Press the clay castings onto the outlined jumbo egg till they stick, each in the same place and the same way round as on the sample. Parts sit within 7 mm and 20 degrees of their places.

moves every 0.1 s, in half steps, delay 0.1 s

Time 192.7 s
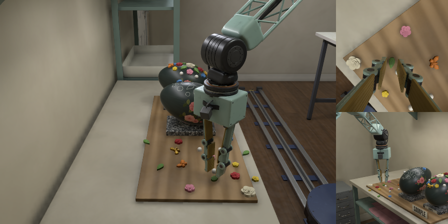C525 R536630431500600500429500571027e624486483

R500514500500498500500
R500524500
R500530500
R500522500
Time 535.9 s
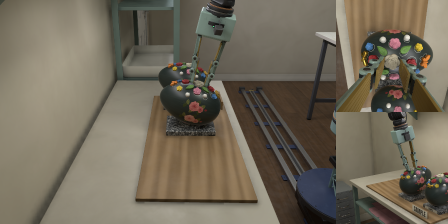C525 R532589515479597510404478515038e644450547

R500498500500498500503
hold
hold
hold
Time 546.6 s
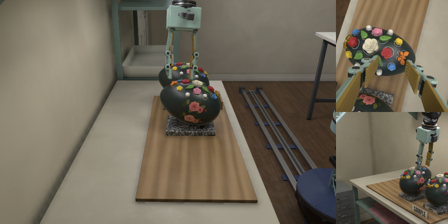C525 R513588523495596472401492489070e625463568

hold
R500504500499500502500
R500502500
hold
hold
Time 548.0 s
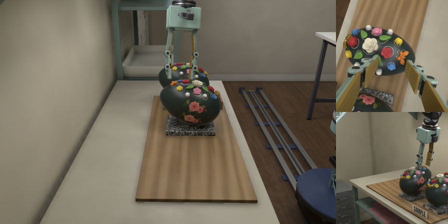C525 R513588524495596472401491489070e625463569

R502496501
R499490502
R497482501504504498500
R496474500506508494500
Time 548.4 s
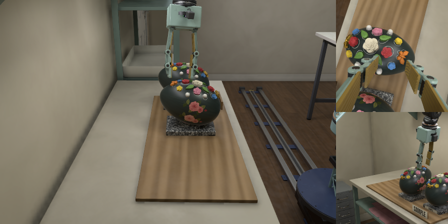C525 R513586524495596473401492490070e626462569

R492474493511516493500
R487478486515522490500
R487482479518524489500
R484488479519524490500
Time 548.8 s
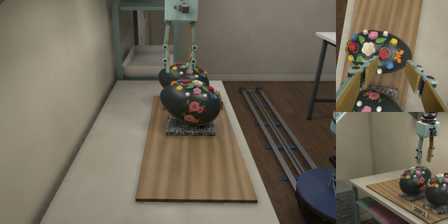C525 R511580521498599484400500507070e624466563

R488504481517520491500
R491522483510514494500
R494530490
R498522496
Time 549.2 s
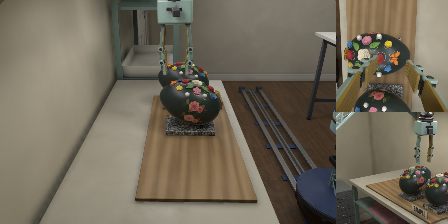C525 R509583519501600491401503515070e619474557

R501512498500500500500
hold
hold
hold
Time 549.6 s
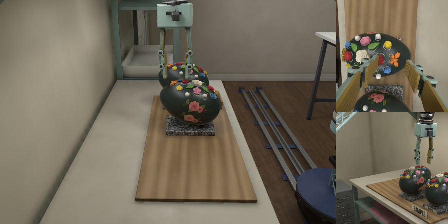C525 R509585518501600491401503515070e619474557

R498504499
R498508499
R501510498
R501506498
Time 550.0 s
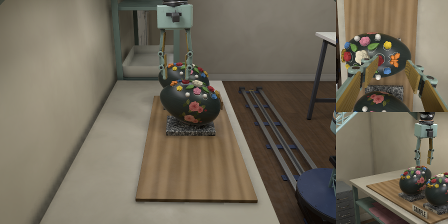C525 R509586518501600491401503515070e619475557

R500502500
R500504500
hold
R500506500
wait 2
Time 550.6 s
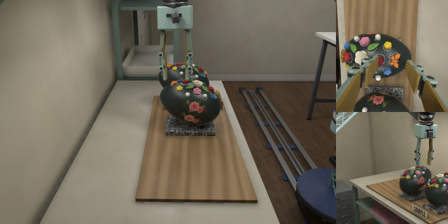C525 R509587518501600490401503515070e618475557

hold
R500504500
hold
R500502500
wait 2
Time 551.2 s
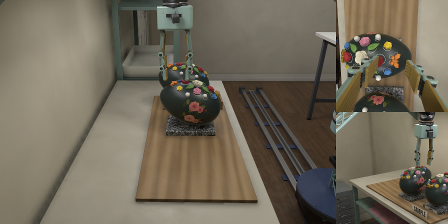C525 R509587518501600490401503515070e618475557

R499502497
hold
R500502496
hold
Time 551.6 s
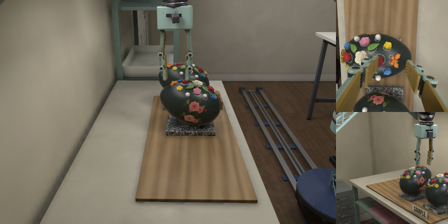C525 R509587518501600491401503515070e618475557

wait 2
R500500500
R500498500
R499494502
R500490500
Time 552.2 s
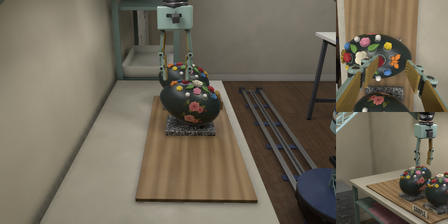C525 R509586518501600491401503515070e619475557

R505482499501500494500
R509476496501500487500
R514484492501500475500
R518494489500500468500
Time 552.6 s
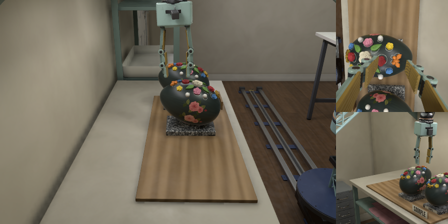C525 R510582517507599491402509515070e615481556

R516512488500498472500
R516518493499498481500
R511514497499500490500
hold
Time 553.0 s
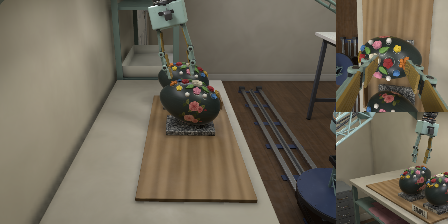C525 R513583515523597491404524515070e608494554

hold
hold
R502506501
R503508499
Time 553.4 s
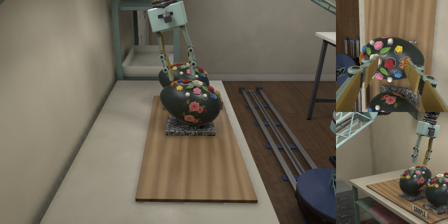C525 R514584515524597491404525515070e607495554

R503508499
R501506498
hold
R500504500
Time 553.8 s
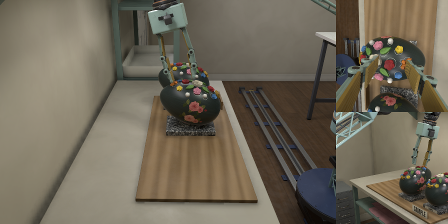C525 R514586515524597491404525515070e607495554

hold
R503506499
R503506499501500498500
hold
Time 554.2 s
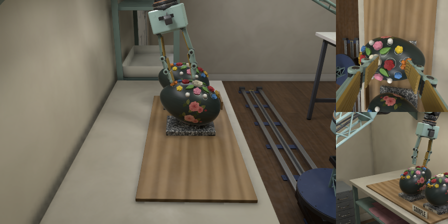C525 R514586515523597491404525515070e608494554

hold
hold
R500504500
hold
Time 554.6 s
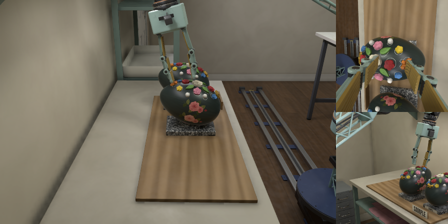C525 R514586515523597491404525515070e608494554

hold
hold
R501502498
hold
R500504496
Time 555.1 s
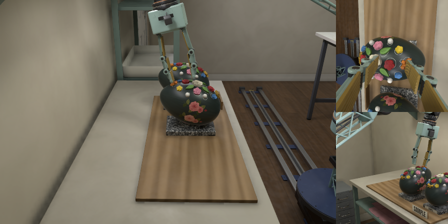C525 R514586515524597491404525515070e607495554

hold
hold
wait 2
R501500498
R500498500
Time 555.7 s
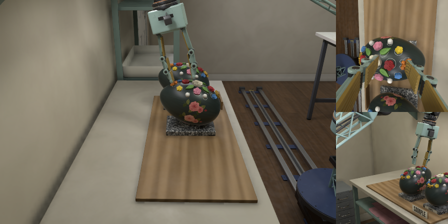C525 R514586515524597491404525515070e607495554

R499494502
R496490502
R499480502
R502468501501500503500
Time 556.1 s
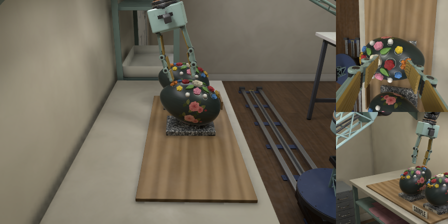C525 R514583515524597491404525515070e607496554

R517458498502500508500
R533452496505500512500
R543450497506500517500
R546452497508500518500
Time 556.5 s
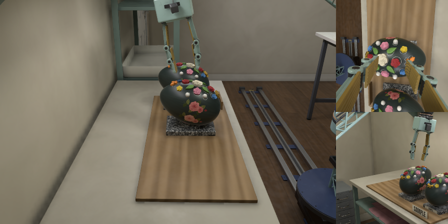C525 R519574514516598493403517516070e618477554

R549452499510500519500
R545456494508498518500
R545458494507498516500
R536464498505500512500
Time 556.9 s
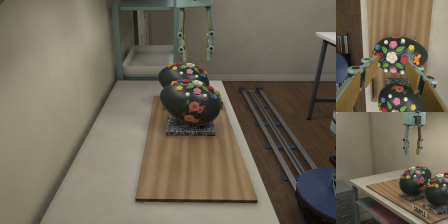C525 R529565514503600499401503515070e636455553

R527476497
R514486499502500501500
hold
hold
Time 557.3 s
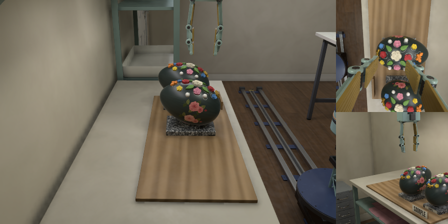C525 R533561513500600500401500516070e642450553

hold
hold
hold
hold
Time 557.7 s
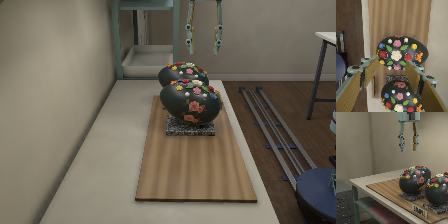C525 R533561513500600500401500516070e641450553

hold
hold
hold
hold
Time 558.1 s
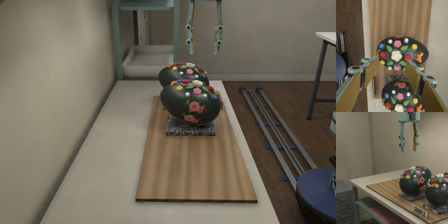C525 R533561513500600500401500516070e641450553

hold
hold
hold
hold
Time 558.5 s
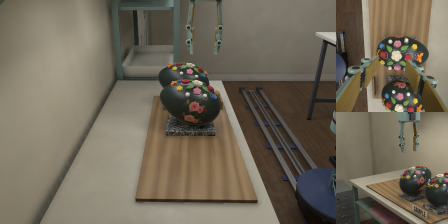C525 R533561513500600500401500516070e641450553

done
